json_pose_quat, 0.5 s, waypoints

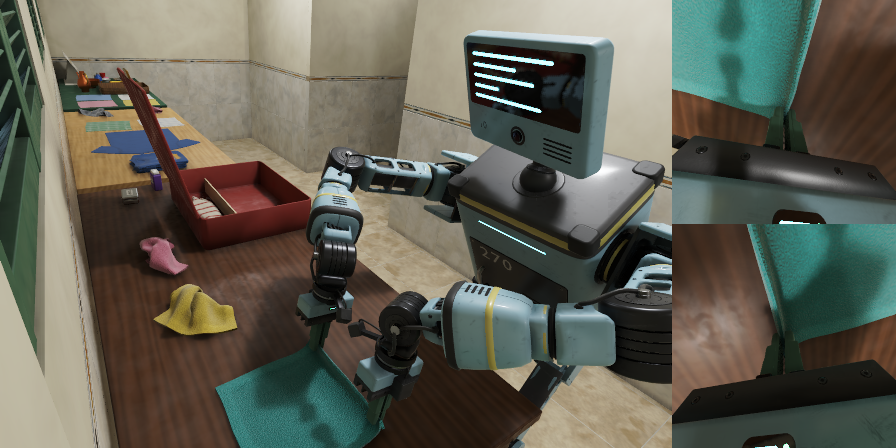R 591 -123 35, 16 0 -99, 99 2 16, 5. L 589 81 34, 16 1 -99, -99 -1 -16, 4. Base. Camera 946 422 654, -51 -73 -45, -83 55 6
{"right": {"position": [0.591, -0.123, 0.035], "rotation": [0.059, 0.697, 0.712, 0.058], "gripper": 0.005}, "left": {"position": [0.589, 0.081, 0.034], "rotation": [0.060, -0.707, 0.702, -0.057], "gripper": 0.004}, "base": [0.000, 0.000, 0.000]}

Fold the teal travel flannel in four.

{"right": {"position": [0.523, -0.123, 0.037], "rotation": [0.058, 0.697, 0.712, 0.058], "gripper": 0.006}, "left": {"position": [0.522, 0.083, 0.036], "rotation": [0.061, -0.707, 0.702, -0.055]}}
